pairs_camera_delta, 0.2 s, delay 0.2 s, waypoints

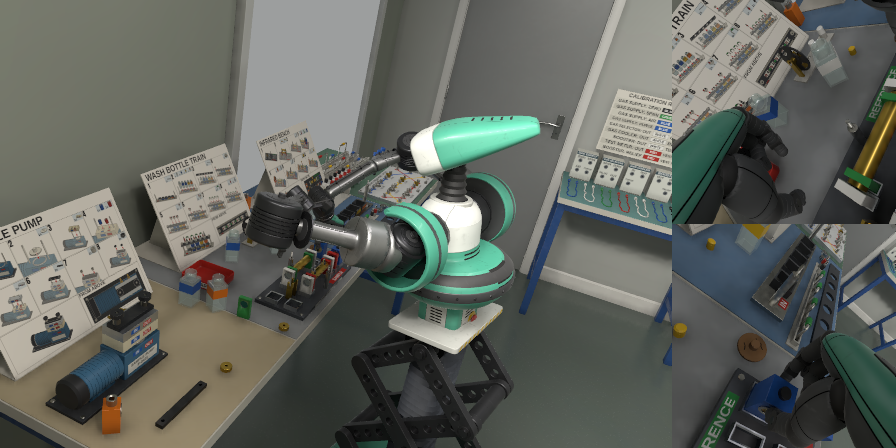R -47 61 1792, -17 89 42, 40 -33 85, 16, tips 15 25 124, 15 67 125, 6 45 62, -10 43 56, -22 42 51. L -171 68 1576, -18 89 42, 55 44 -71, 25, tips 15 -19 124, 15 -74 125, 6 -44 74, -10 -40 66, -21 -39 59. Base. Camera 882, 17 -89 -42

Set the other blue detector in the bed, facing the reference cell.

R: position x=+0 y=+0 z=+0 grip=+6 thumb thumb_x=+0 thumb_y=-5 thumb_z=+0 index index_x=+0 index_y=+4 index_z=+0 middle middle_x=+0 middle_y=+0 middle_z=+2 ring ring_x=+0 ring_y=+0 ring_z=+1 little little_x=+0 little_y=-1 little_z=+2 | L: position x=+1 y=+0 z=+0 rotation rx=-0.1 ry=-0.2 rz=+0.0 grip=-1 thumb thumb_x=+0 thumb_y=+0 thumb_z=+0 index index_x=+0 index_y=+0 index_z=+0 middle middle_x=+0 middle_y=+0 middle_z=+0 ring ring_x=+0 ring_y=+0 ring_z=-1 little little_x=+0 little_y=+0 little_z=-2 | base forward=+0 left=+0 turn_left=+0.0
